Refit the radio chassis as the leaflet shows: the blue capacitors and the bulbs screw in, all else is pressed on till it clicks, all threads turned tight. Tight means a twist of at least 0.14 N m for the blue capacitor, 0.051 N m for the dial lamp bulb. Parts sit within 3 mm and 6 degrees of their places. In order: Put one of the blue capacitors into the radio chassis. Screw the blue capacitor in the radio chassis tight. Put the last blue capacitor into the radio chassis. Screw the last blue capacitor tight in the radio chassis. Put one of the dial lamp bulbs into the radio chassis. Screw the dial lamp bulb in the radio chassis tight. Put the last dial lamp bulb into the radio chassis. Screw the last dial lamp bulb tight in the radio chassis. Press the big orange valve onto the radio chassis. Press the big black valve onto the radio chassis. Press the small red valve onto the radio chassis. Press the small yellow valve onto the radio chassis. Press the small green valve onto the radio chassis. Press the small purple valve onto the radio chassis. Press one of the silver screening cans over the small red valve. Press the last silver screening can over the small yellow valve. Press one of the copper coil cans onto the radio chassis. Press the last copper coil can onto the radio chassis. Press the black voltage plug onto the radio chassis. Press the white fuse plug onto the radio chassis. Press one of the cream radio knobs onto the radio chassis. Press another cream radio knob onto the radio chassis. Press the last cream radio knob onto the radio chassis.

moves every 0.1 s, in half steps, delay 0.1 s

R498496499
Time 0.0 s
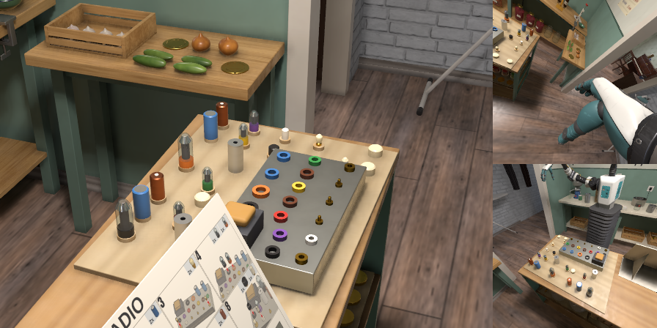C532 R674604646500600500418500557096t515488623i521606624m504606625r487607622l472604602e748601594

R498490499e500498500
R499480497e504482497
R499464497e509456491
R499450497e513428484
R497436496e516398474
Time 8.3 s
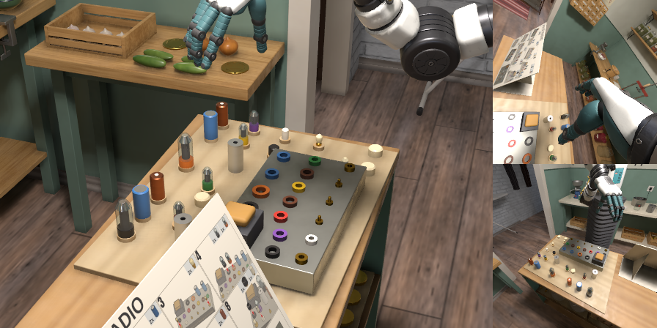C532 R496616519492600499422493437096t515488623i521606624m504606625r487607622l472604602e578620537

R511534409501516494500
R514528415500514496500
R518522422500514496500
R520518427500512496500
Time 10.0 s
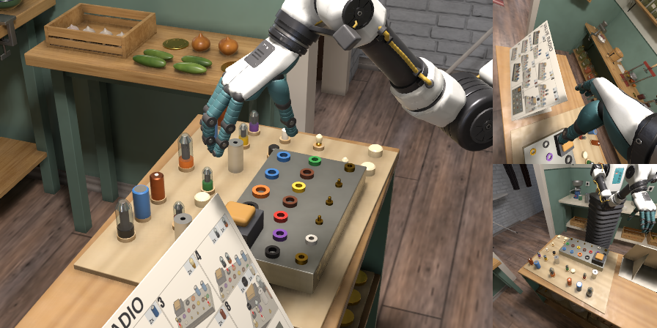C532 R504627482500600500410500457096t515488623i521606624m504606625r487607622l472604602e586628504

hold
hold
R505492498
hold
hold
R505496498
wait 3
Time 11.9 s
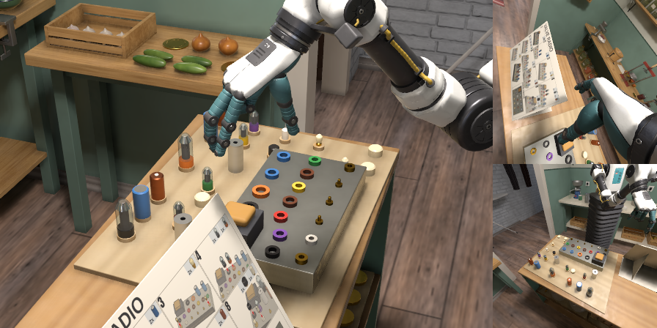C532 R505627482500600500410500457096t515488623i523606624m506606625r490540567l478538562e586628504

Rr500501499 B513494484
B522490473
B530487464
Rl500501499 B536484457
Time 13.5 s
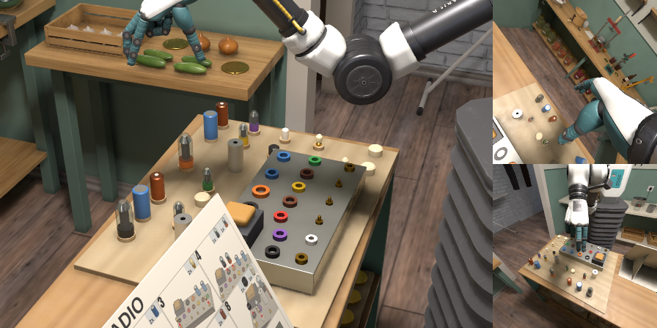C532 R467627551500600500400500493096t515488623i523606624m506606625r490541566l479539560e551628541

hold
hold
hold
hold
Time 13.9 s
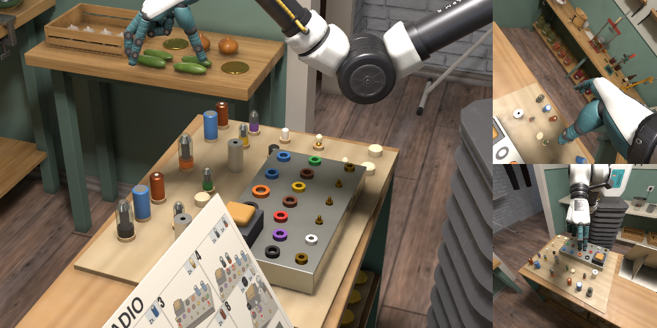C532 R467627550500600500400500492096t515488623i523606624m506606625r490541566l479539560e551628541

hold
hold
hold
hold
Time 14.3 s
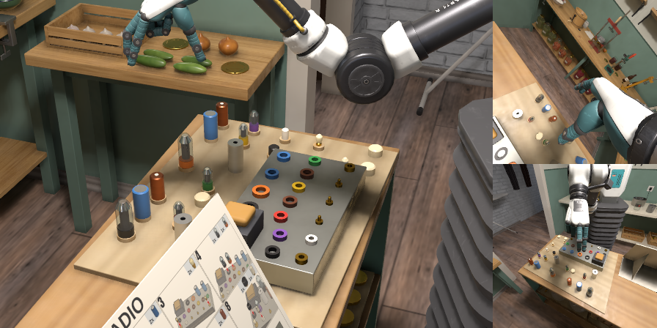C532 R467627550500600500400500492096t515488623i523606624m506606625r490541566l479539560e551628541

R504498506
R505502516t500505501i501492501m500494500
R509512531500502500500t500512501i500485501m500488500
R511522544500504500500t500512501i500486501m500488500
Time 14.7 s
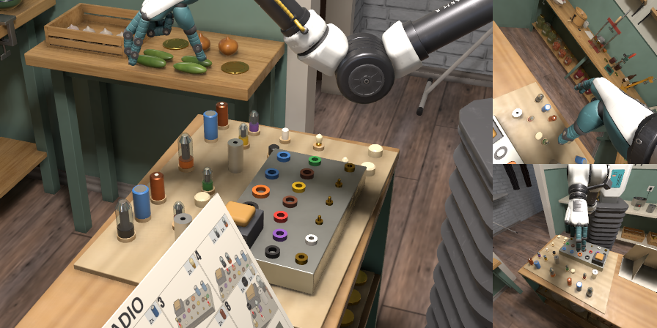C532 R467627551500600500400500492096t515489623i523603625m506605625r490541566l479539560e551628542

R514538559500504500500t500513500i500489500m500488500
R517548572500504500500t500512500i500489500m500488500
R519562586500506500500t500513500i500489500m500488500
R519566593500506500500t500513500i500489500m500488500
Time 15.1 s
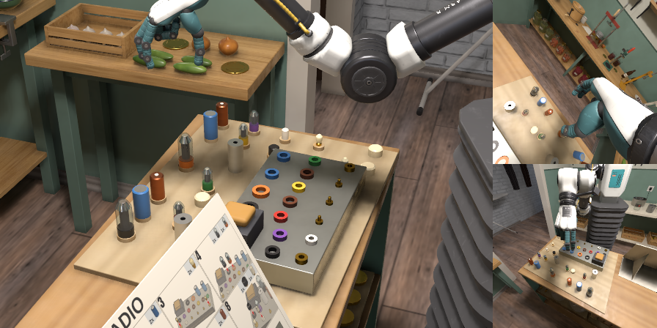C532 R469634562500600500400500495067t515505624i524586626m506589625r490541566l479539560e555633552

R520572596500506500500t500510500i500495500m500490500
R520572596500506500500t500503500i500495500m500495500
R519572593501506503500t500502500i500498500m500496500
R519572593501506503500t500502500i500497500
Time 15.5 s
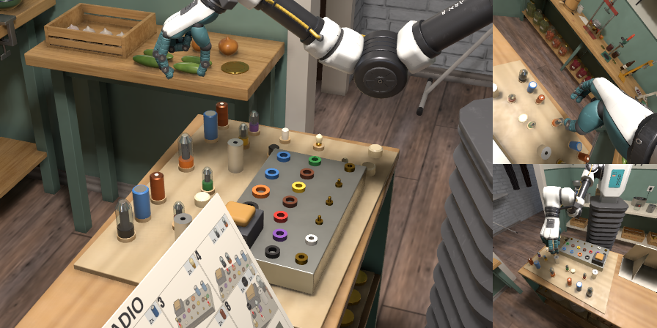C532 R472648581501600500400501499043t515518624i523576626m506576625r490541566l479539560e564637567

R521576594500506500500t501513498i500493499m500493498r500500498l500500498
R521576594500506500500t500504499i500498499m500498499r500499500l500499500
R520576591500506500500t500498500i500502500m501501500
R519576589502506501500t499494501r500500501l500500501
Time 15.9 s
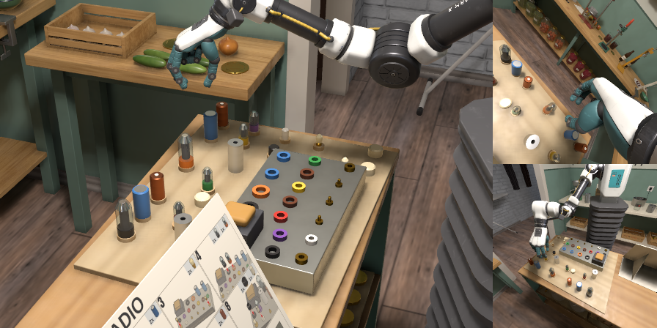C532 R476664600501600500400501503030t516525623i523570625m506571624r490540565l479539559e573638579

R517572581502506501500m500502501
R515568571
R512556556501504503500
R512548542
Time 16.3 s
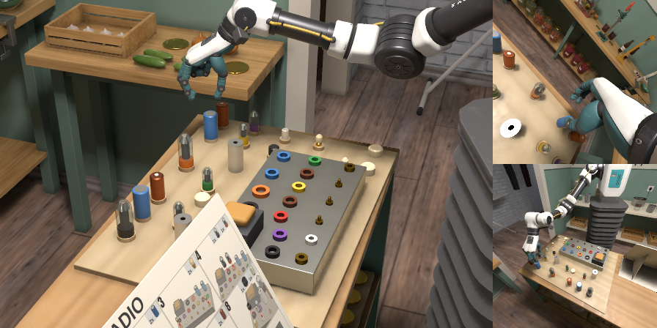C532 R479679617501600500400501506039t515519624i523574625m506574625r490540566l478539560e576637585

R508534524
R505524512500502500500
hold
hold
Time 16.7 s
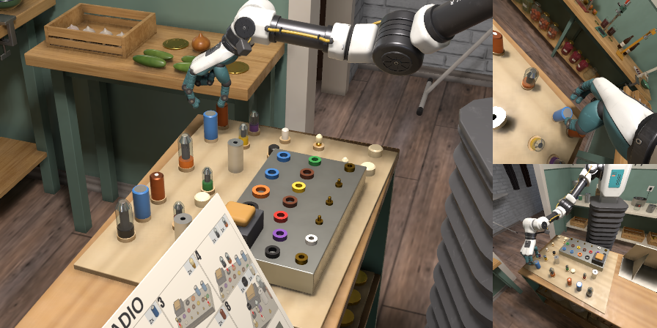C532 R480687623500600500400500508040t515519624i523574625m506574625r490540566l478539560e575635585

R502496496
hold
hold
R503502499
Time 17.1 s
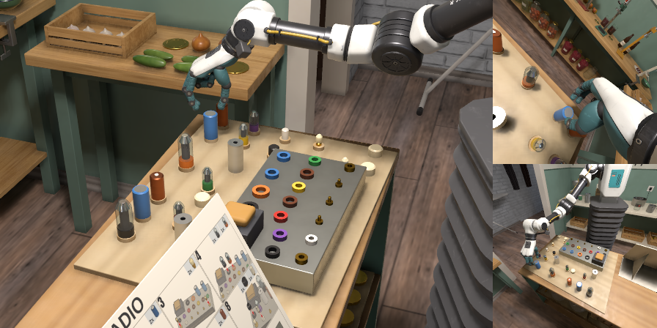C532 R480688623500600500400500508040t515519624i523574625m506574625r490540566l478539560e575635585

R504510502
R504520502
R504524505
R504528502
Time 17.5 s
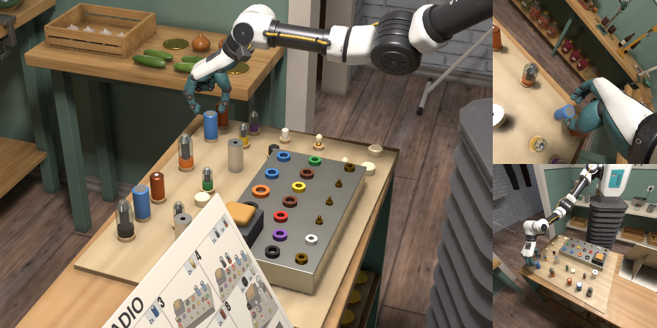C532 R480692624500600499400500508040t515519624i523574625m506574625r490540566l478539560e573635584

R504526500503498499500t500506500i500495500m500495500
R504520497
R504510497502500501500i500495500m500495500
R504504497t500504500i500495500m500495500
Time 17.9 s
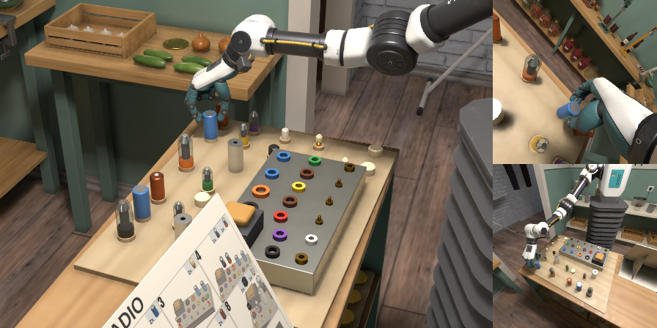C532 R480697625501600500400500507031t515524624i523570625m506570625r490540566l478539560e572634583

Rt500504500i500495500m500495500
Rt500499500i500499500m500495500
Rt500501500i500499500m500499500
Rt501509498i500496499m500498499r500500499l501500499
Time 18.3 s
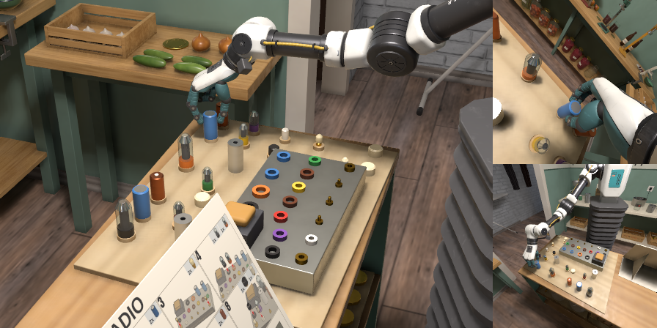C532 R480697625500600500400500508028t515523625i524567626m506565626r490540566l478539560e572635583

Rt501516496i499493498m500496498r500500497l501500497
Rm500495498
R502490496i499493498m500494498r500500497l501500497
R502482496i499492498r500500497l501500497
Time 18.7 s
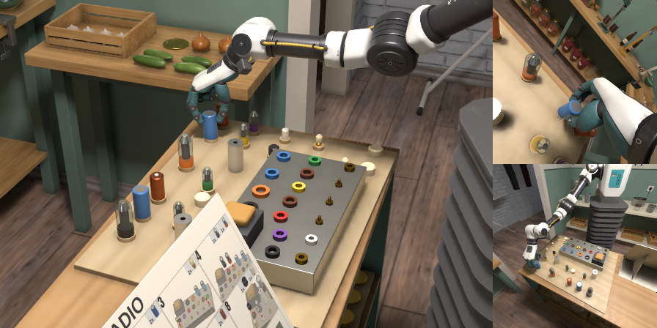C532 R480697625500600500400500508025t515526624i524567625m506566625r490540563l479539557e572635583

R504468497
R505454494500498500500t502514497m500493498r500500497l500500498
R511442483500494500500r500500497l500500498
R521434468500486500500t502516496i499491498m500492497l500500498
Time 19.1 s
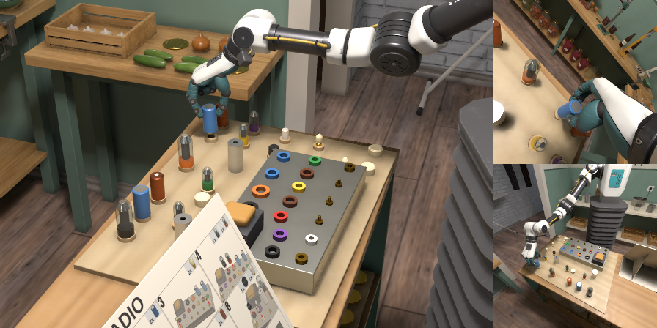C532 R481690623500600501400500506025t515526624i524567625m506565626r490540559l479539554e575636585

R532436447500476500500t502518495i499490497r500501498l500501498
R546442425500468500500
R555454407498460499500
R561464394498456499500r499501499l500501499
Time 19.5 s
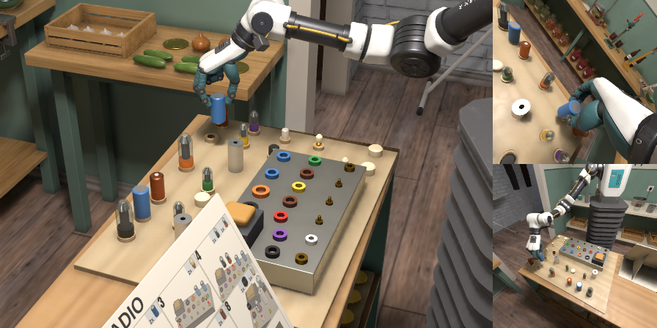C532 R488679611500600501401500487024t515526624i524566625m506565625r491541558l479540552e588640591

R561474390498452499500
R562480388498452499500
R563486391498452499500i498491498r500501499l500501499
R560490392498454499500
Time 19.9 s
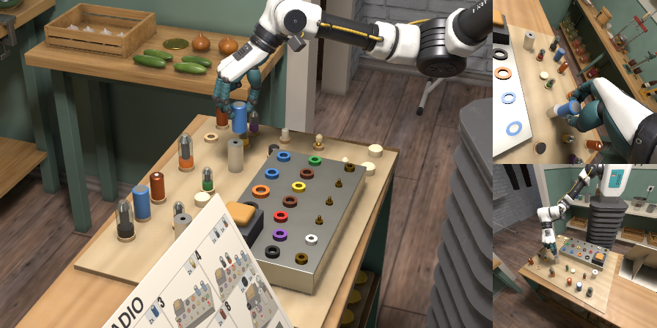C532 R500676590499600501410500457024t515526624i524566625m506565625r490541557l478541551e599642594

R556496400498456499500
R548500410498462499500
R540506426498468499500
R531510440498474499500
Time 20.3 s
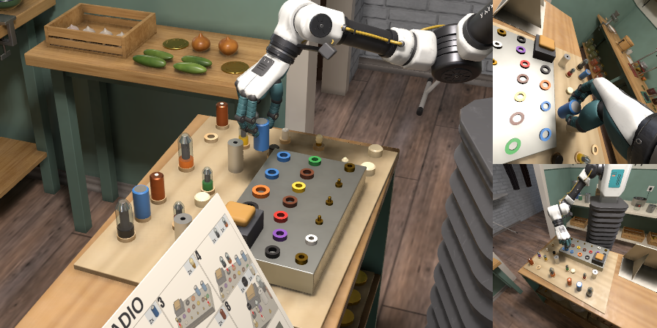C532 R509676574499600501422500437024t515526624i524566626m506565625r490542556l478542550e604644593

R525514456498482499500
R513516475498490499500
R506512488
hold
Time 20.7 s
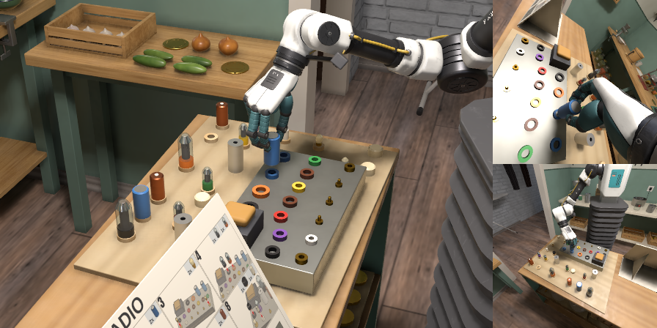C532 R513679567500600500430500429024t515526624i524566626m506565625r490542556l478542550e606648589

hold
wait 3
R499498497
R498498499
hold
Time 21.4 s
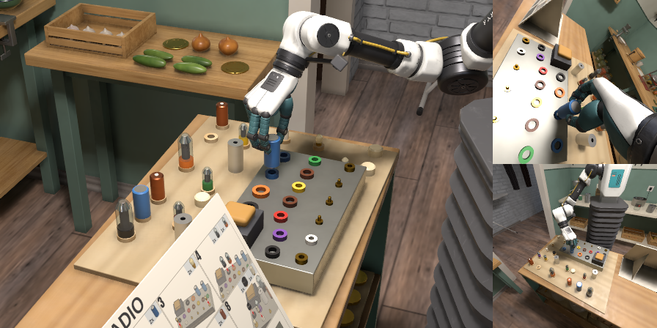C532 R513680567500600500430500429024t515526624i524566626m506565625r490542556l478542550e606648588

hold
hold
R503502499
R504508502497500501500
R504512502495500502500
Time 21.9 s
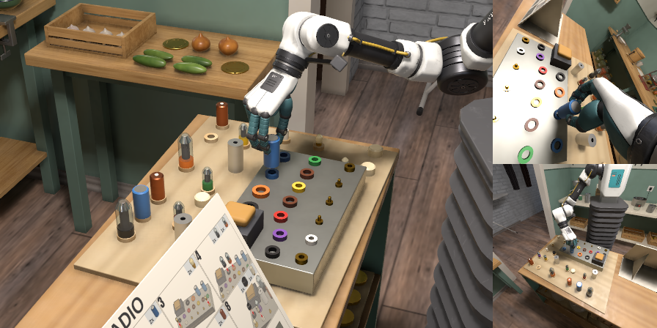C532 R513680567500600500430500429024t515526624i524566626m506565625r490542556l478542550e606648588

R504510502
R502508501
R501506498
R499506497
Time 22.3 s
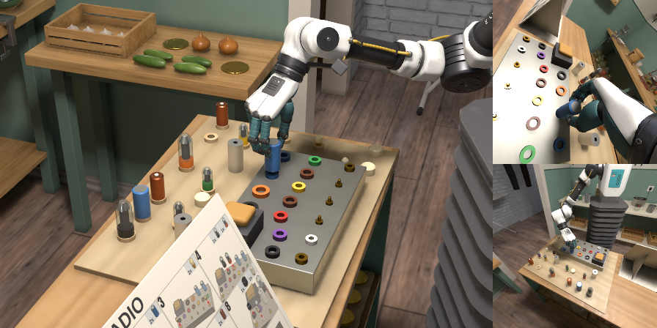C532 R514683568499600497430497429024t515526624i524566626m506565625r490542556l478542550e608648589

R500506496
R501504498
R501502498
hold
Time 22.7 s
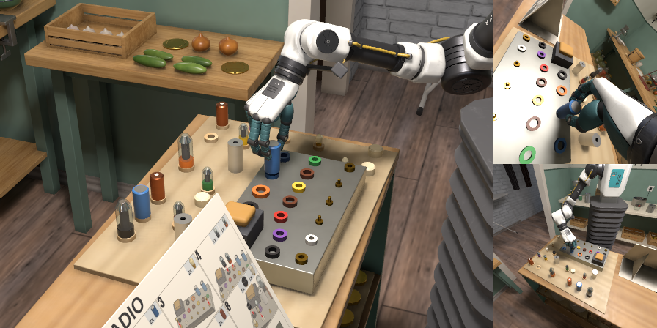C532 R514683568499600497430497429024t515526624i524566626m506565625r490542556l478542550e608648589

hold
R502502496504514497500
R500502496506534496500
R501502494506566496500
R500502496504592497500
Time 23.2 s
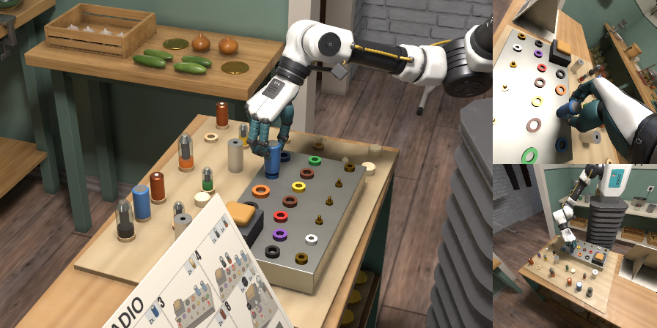C532 R514684568499600499424499435024t515526624i524566626m506565625r490542556l478542550e609650587

R502502496500608500500
R501502498500612500500
R499502497500614500500t504518495r500501500
R499502497501616498500
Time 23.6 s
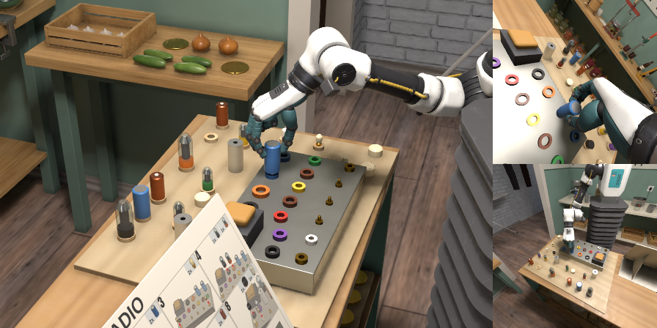C532 R514684568500600500400500505024t514526624i524566625m506565625r490542556l478542550e613662561

R499502497501618498500
R499502497501620498500
R497502496501620498500
R497502496501618498500
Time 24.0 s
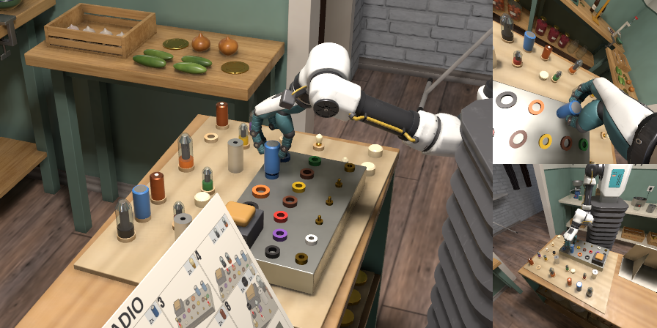C532 R514684568500600499425500566024t514525624i524565625m506564625r490543556l478542550e606664542

R497500496501618498500
R497500496501616498500
R497498496501594498500
R497496496501568498500t506519495
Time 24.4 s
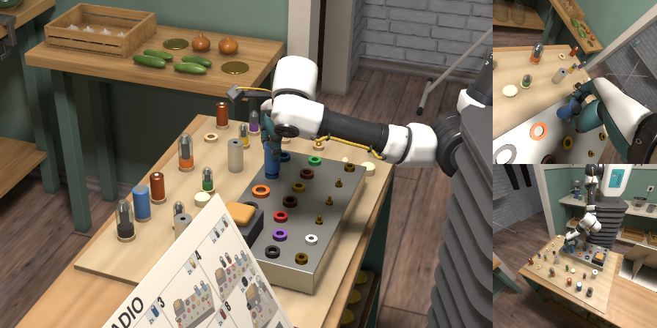C532 R514684568500600499502501600024t514526624i524565625m506565625r490543556l478542550e588658532

R497494496501536498500
R498492499500516500500
R498490499
hold
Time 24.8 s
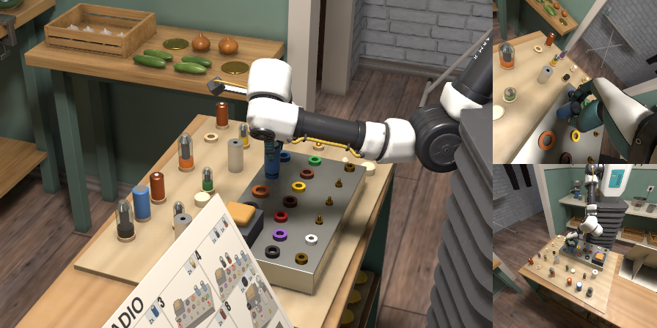C532 R514684567501600500524500597024t514526624i524566626m506565625r490543556l478542550e584657532

R496492498
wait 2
Rt503511497i499494498m500495498
R496494498499498502500t500502500i500499500m500499500
R496494498499486502500t500498500i500502500m500502500
R498494499500466500500t500496500i500504500m500504500
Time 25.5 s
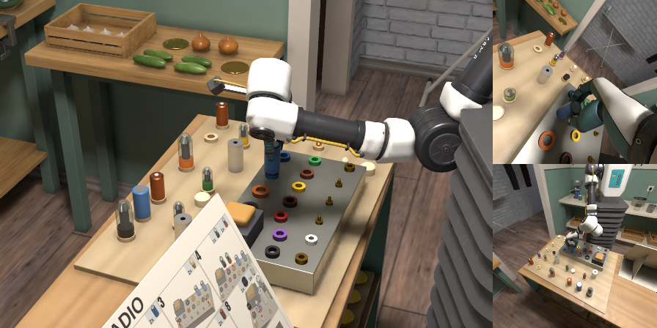C532 R514683567501600500524500597026t514525625i524567626m506566626r490543556l478542550e585657532

R499496497500432500500t500495500i500506500m500506500r500499501l500499501
R501498498500400500500t500496500i500505500m500506500r500497503l501497503
R504498497499382502500t501499500m500503500r500498506l500499504
R504496500501378503500l501498504
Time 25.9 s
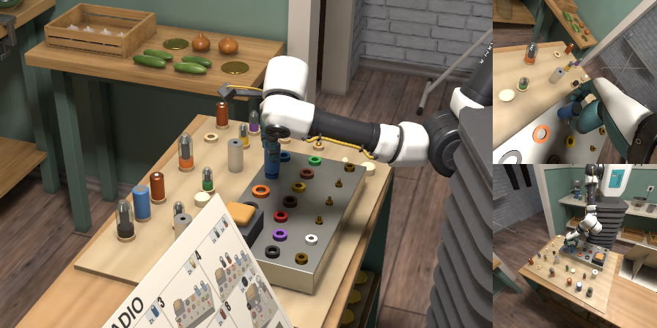C532 R513683567501600499474501597037t514520625i524572626m506573626r490541558l478540552e597661534

R503496499501378503500r500500503l501499505
R501496498501378503500t500501500r500500502
R501496498500382500500i500499500r500500502l500501503
R501496498500386500500r500500502l500500502
